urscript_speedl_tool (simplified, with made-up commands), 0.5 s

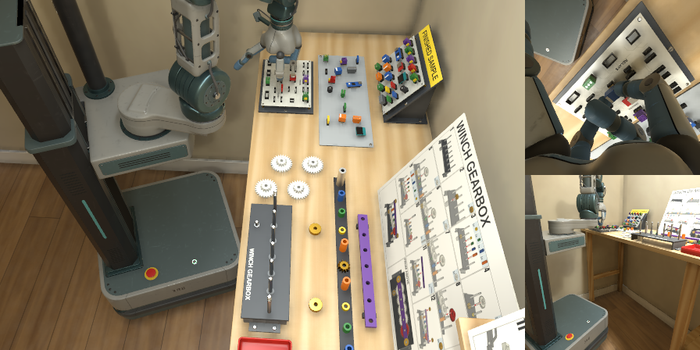R 45 872 1012, 0 100 0, 100 0 -6, 80, tips 0 -123 139, 16 0 155, 0 -23 105, -17 0 156. Base. Camera 1725, -1 81 59, 100 1 0

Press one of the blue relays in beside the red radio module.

speedl(in_tool([-0.001, -0.003, 0.000, 0.00, 0.00, 0.00]), a=5)
rq_move(128)
set_thumb([0.000, 0.000, 0.000])
set_index([0.000, 0.000, 0.000])
set_middle([0.000, 0.000, 0.000])
set_ring([0.000, 0.000, 0.000])
set_base([0.000, 0.000, 0.000])
